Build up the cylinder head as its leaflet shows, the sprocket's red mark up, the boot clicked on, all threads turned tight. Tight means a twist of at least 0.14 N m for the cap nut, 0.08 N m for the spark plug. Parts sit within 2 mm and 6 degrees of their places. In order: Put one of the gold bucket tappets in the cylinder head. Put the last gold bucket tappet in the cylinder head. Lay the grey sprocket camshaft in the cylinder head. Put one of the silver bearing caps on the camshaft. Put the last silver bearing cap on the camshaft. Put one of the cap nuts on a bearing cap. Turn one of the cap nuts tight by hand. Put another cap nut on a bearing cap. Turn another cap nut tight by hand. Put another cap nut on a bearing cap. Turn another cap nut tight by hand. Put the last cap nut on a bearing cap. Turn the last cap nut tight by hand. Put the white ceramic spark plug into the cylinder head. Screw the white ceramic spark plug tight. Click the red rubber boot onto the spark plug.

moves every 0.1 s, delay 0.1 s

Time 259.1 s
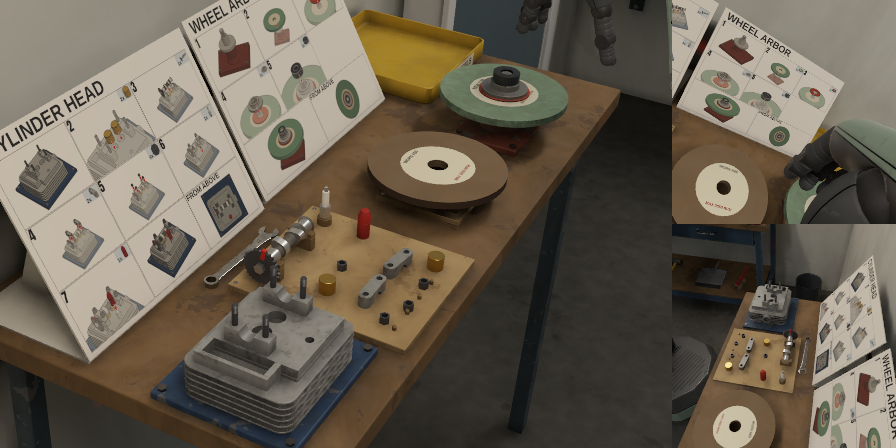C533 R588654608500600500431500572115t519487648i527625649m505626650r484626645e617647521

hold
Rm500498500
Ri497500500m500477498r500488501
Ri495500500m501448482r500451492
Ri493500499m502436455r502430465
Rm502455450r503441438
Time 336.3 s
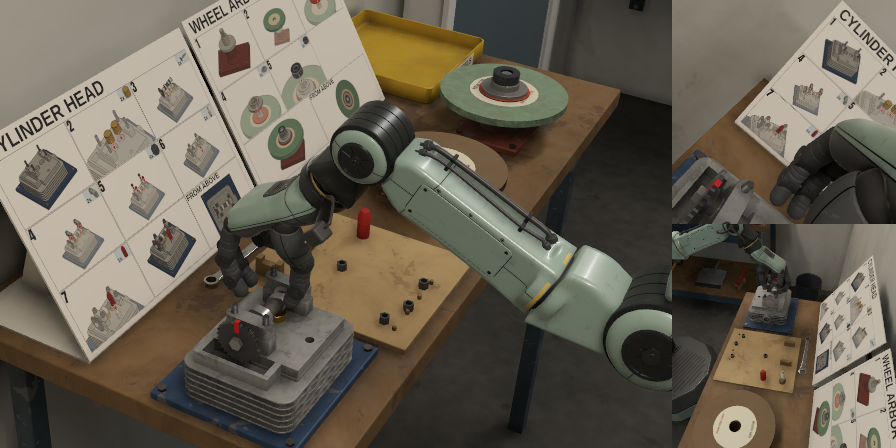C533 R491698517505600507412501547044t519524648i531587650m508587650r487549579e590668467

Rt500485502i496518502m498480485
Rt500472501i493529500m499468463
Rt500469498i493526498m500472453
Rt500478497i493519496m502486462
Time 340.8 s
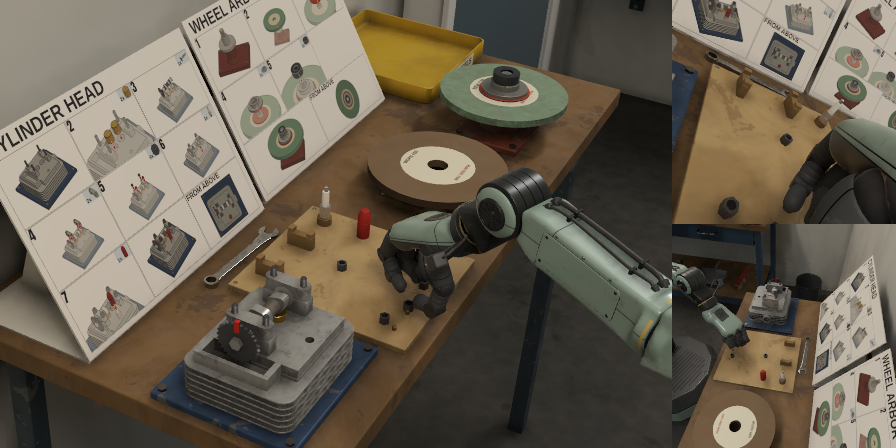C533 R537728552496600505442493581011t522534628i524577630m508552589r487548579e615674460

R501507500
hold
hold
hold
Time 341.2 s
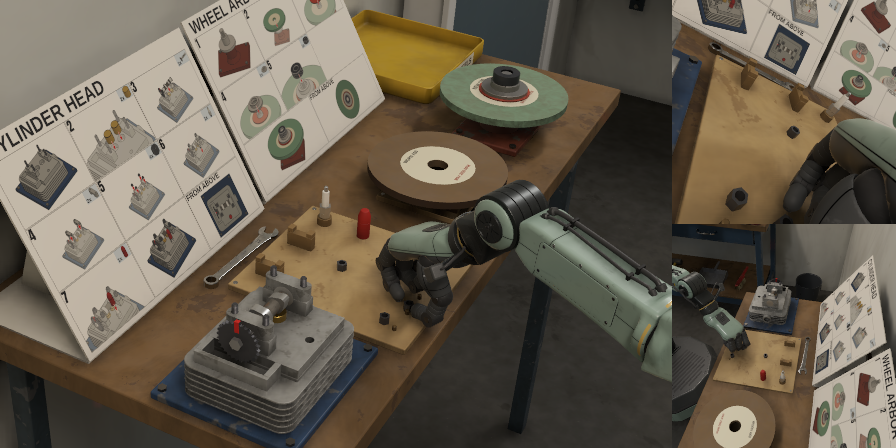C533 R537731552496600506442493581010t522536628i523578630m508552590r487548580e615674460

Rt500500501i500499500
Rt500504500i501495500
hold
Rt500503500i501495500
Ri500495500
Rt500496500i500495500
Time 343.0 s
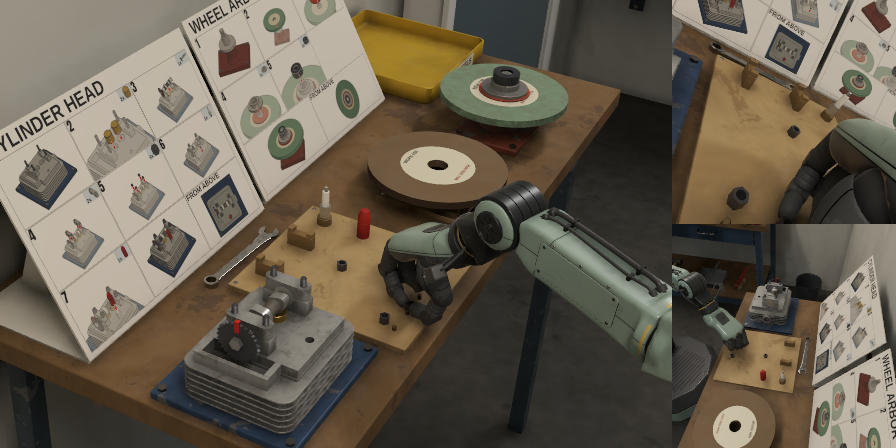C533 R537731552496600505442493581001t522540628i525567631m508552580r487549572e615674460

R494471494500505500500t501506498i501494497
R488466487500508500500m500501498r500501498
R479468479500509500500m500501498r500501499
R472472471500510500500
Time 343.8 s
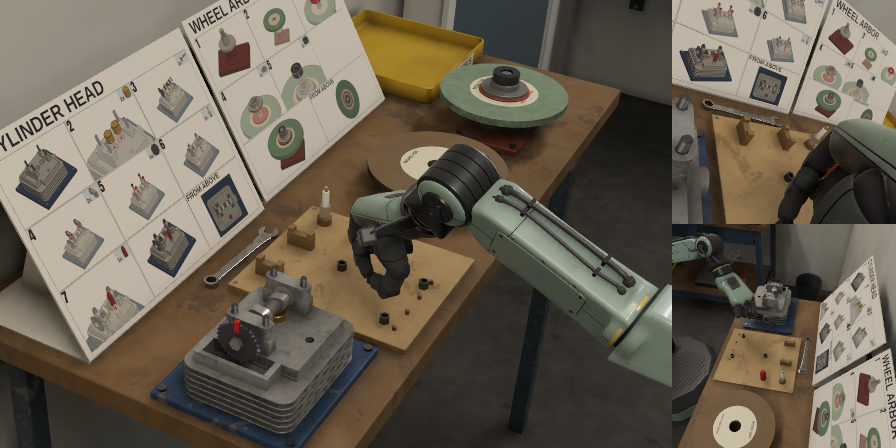C533 R521708536497600507463492593002t522540628i525567631m508554576r487551568e609674460

R467478465499511499500
R467478465499511500500
R468479467499510500500
R470481468499509499500
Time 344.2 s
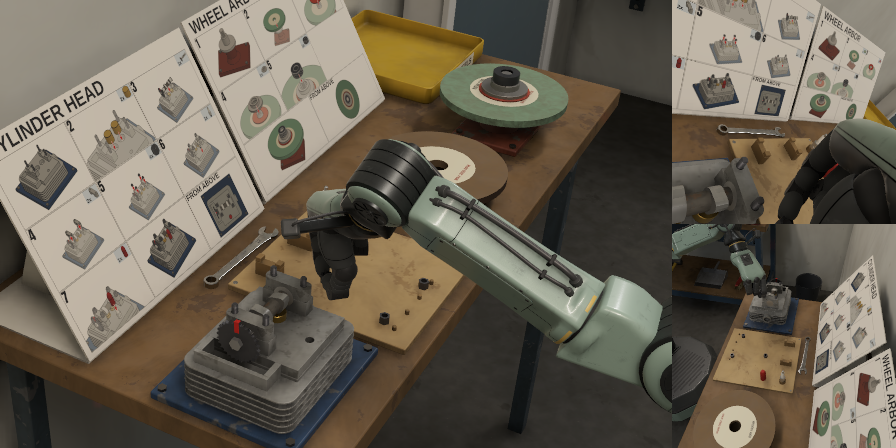C533 R507698521498600507479493598002t522540628i525567631m508554576r487551568e595671461

R472485470499508499500
R475491474500508500500
R483503482500507500500
R491514490499505500500
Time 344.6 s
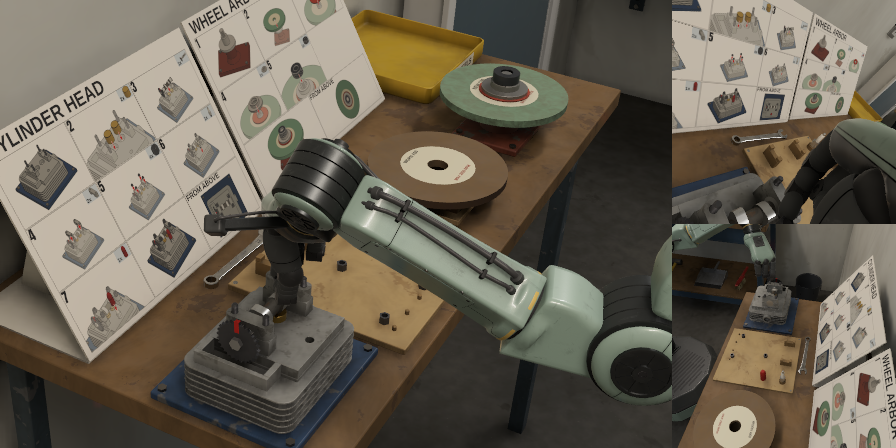C533 R494692509499600507493493599002t522540628i525567631m508554576r487551568e581666459

R497516496
R499512500
R500507501
hold
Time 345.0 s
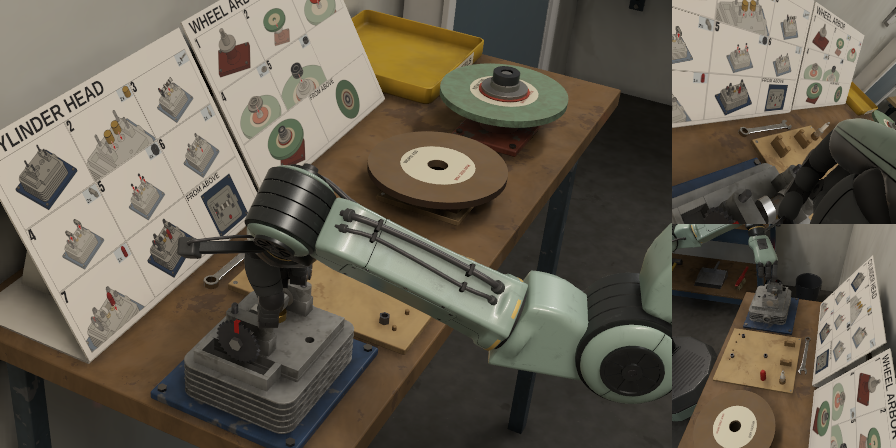C533 R491698506499600507497493600002t522540628i525567631m508554576r487551568e579665458

hold
hold
R501500499r500501499
R501501499502501501500t501505499
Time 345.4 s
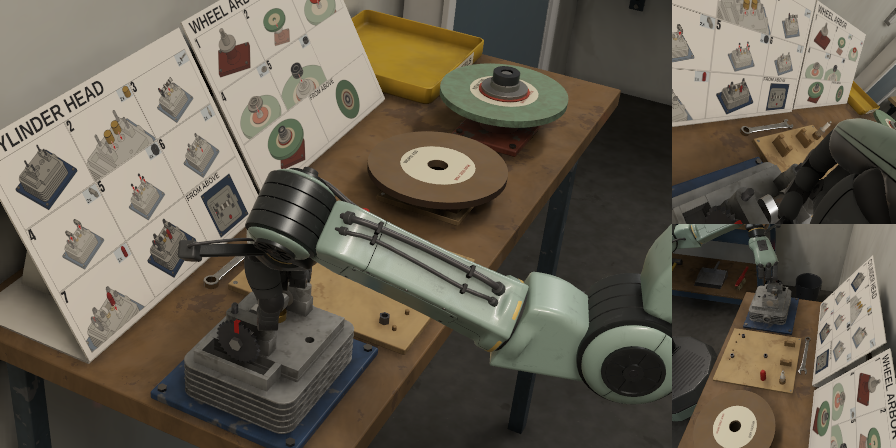C533 R491698506499600507497493600002t522540628i525567631m508554576r487551568e579665458

R501503499502501502500t501504499i500495498
R501505499
R500505500
R500505500m500500501r500499501
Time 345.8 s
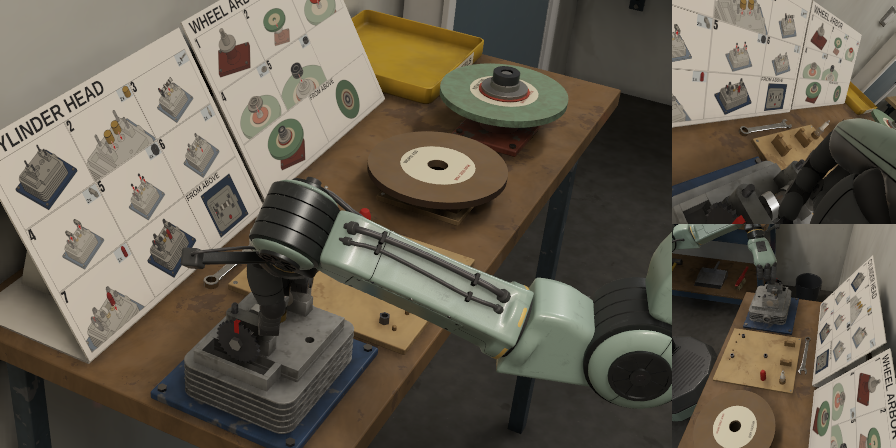C533 R492700506498600508498492600002t522540629i524567631m508554576r487552567e580666457

R500506500i501496498
R500506500
R500503500
Rr500500501
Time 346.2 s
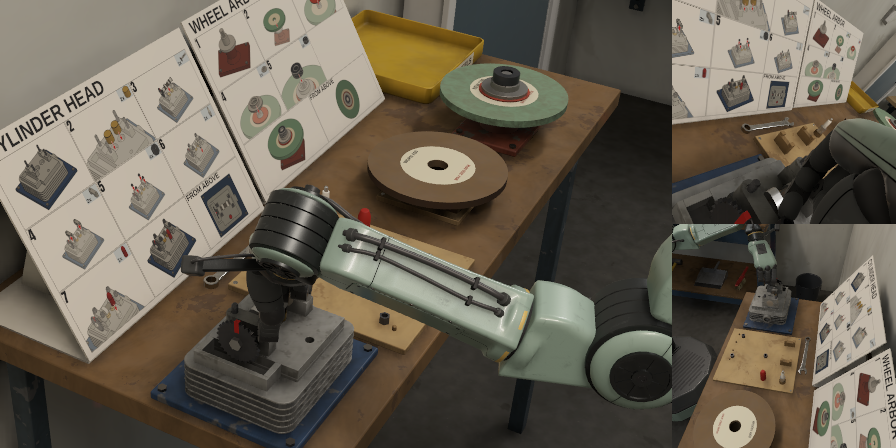C533 R492702506497600508498492600002t522540628i525567631m508554577r487551568e581666457

Rm500500501
R500502500
hold
Rt500502500i500498499
R500500500t500499500i500499500m500500499
Ri500501500
Rt500499500
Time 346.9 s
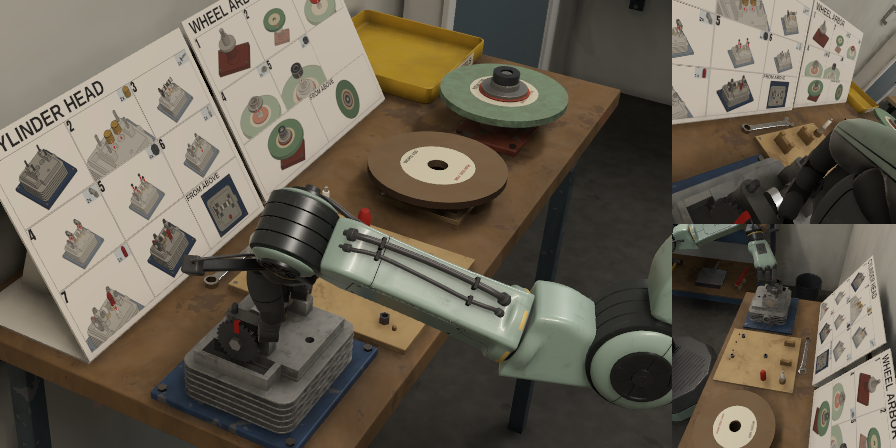C533 R492702506497600508498492600003t522539629i525568631m508554577r487551569e581666457

Rt500499500i500501500
Rt500499500i500501500
R500499500500497499500t501497500i500503500
R500498499499491498500
R504498500499487498500t500499500m500500502r500499501
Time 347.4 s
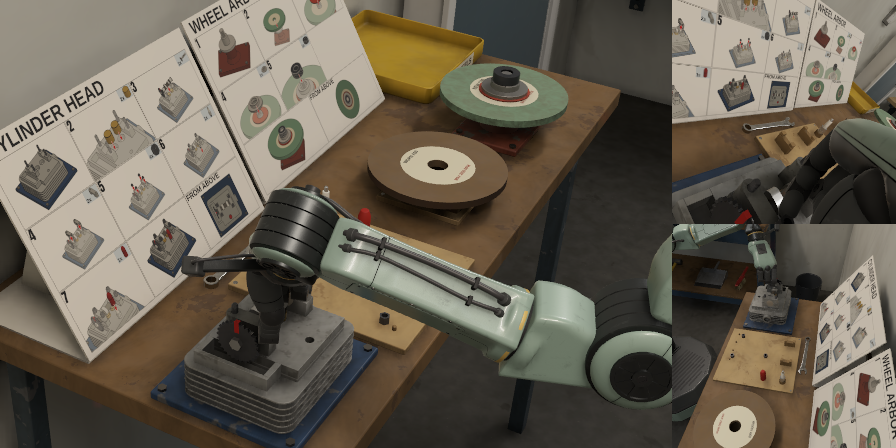C533 R492702506498600508496492600006t522537628i525570631m508554577r487551569e581666457

R510499502500486499500t499502500i499503500m500499506r500498505
R509499506500485500500t499503500m500498509r500498507
R501499511500483500500m500499509r500499507
R493500509500487500500m500500506r500499506
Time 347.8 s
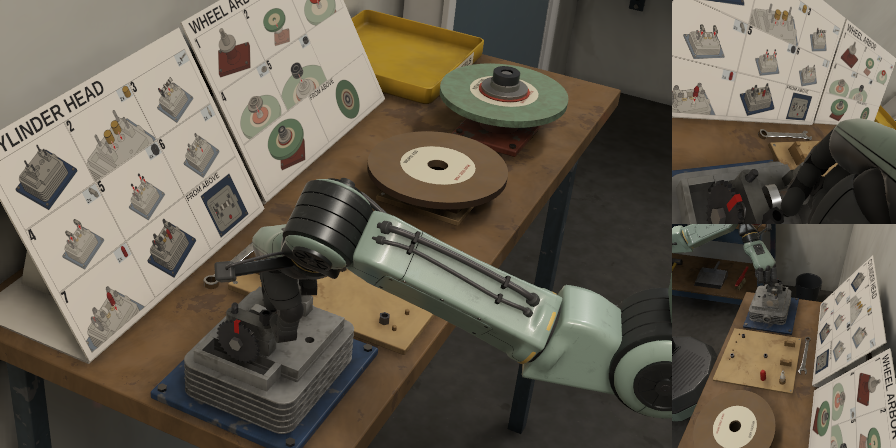C533 R494701506499600507475493597007t522537629i524573631m508552582r487549573e588669458

R490501500500494500500t500501500
R488500494m500500502
R488500495500500501500t503503500
R491500492t505504499
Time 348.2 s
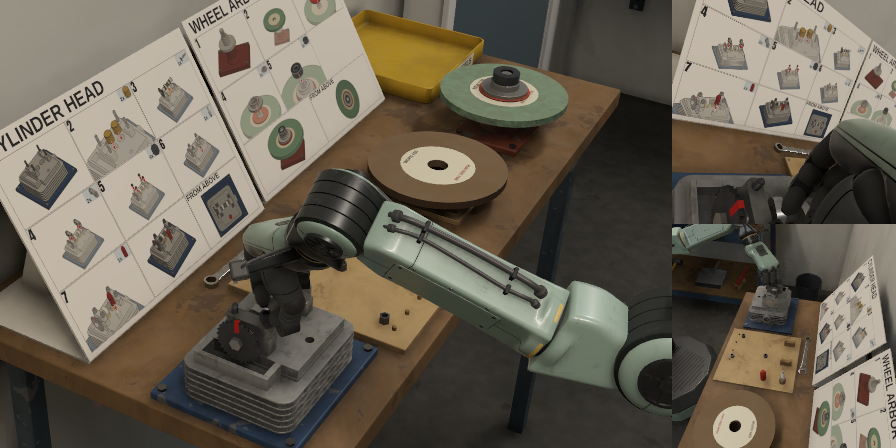C533 R492701508498600507463493593008t518536630i524574631m508552588r487548579e588669459

R498501483t505506498
R505502484
R510501496t500501500
R514500504t499499500i500499499
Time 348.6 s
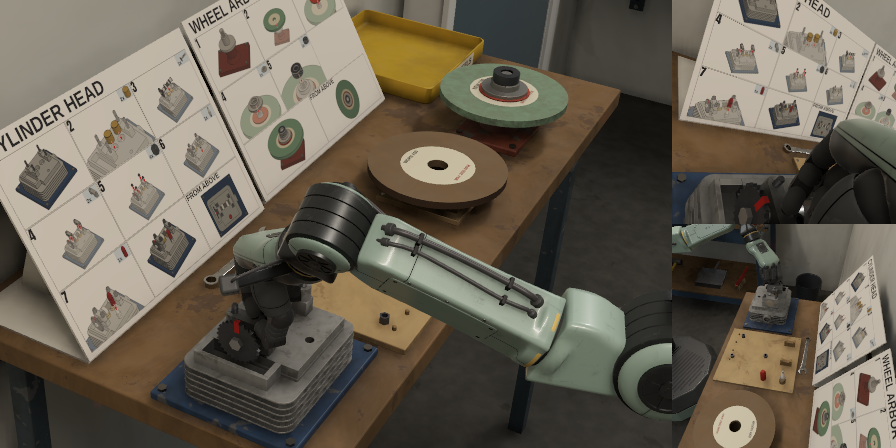C533 R490702502497600507463493593004t524540628i524575631m508552589r487548579e589669457

R519501506i500497498
R515500509t499499500i500494497
R502499517i501493497
R490498516
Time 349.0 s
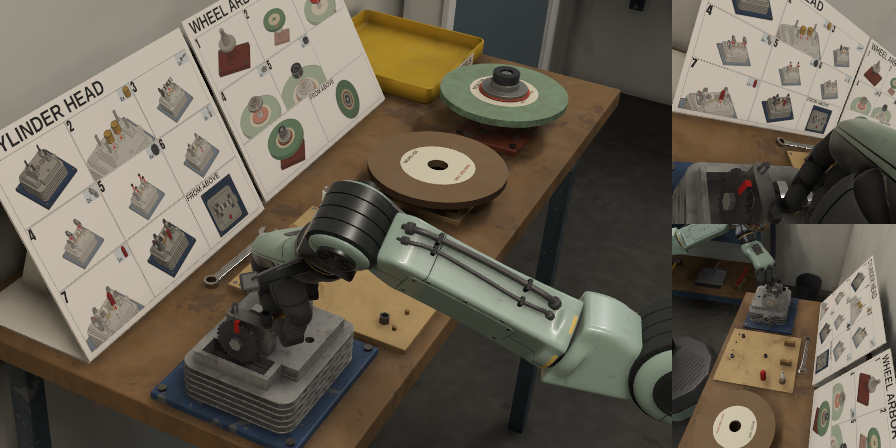C533 R495702505498600506463493593005t523540628i524575631m508552589r487548579e593671457

R485500503i500500501
R487501495
R488500495i500501501
R491501490t508502500
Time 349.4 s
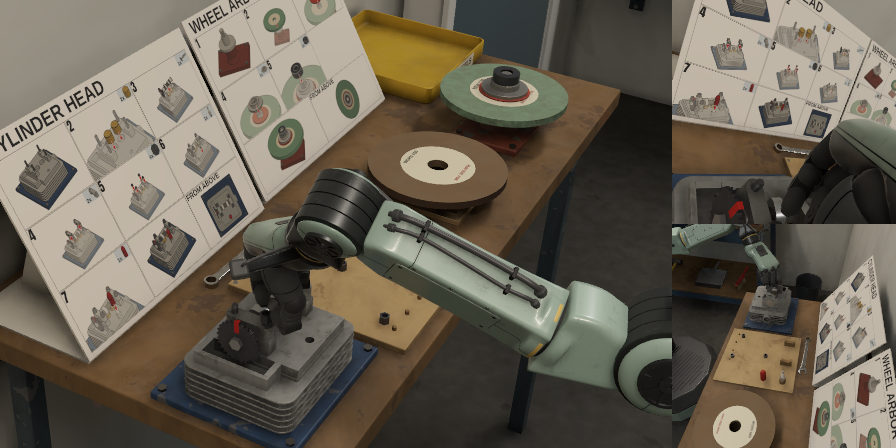C533 R492701508498600507463493593006t516537628i524573631m508552589r487548579e589669459

R495503481t509504499
R503504483
R510501497t500501500
R514499505t498499500
